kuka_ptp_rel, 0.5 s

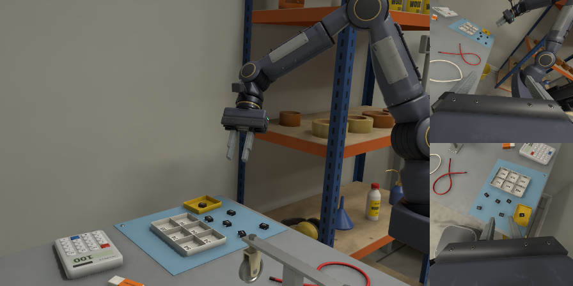R joints 40 11 -28 95 39 60 74, 344 -548 138, 55 19 -81, 30 -95 -2, 28. L joints -2 28 -1 97 44 81 85, 409 40 221, -29 -87 -40, -91 12 40, 110. Torso joints 496. Camera 1115 14 414, -75 -62 -25, -64 77 2

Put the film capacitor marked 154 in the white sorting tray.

R: PTP_REL {A1 -0.95, A2 16.62, A3 -0.29, A4 -14.16, A5 -1.97, A6 -3.78, A7 6.12}
L: PTP_REL {A1 0.01, A2 -0.12, A3 0.00, A4 0.13, A5 0.00, A6 -0.02, A7 -0.06}
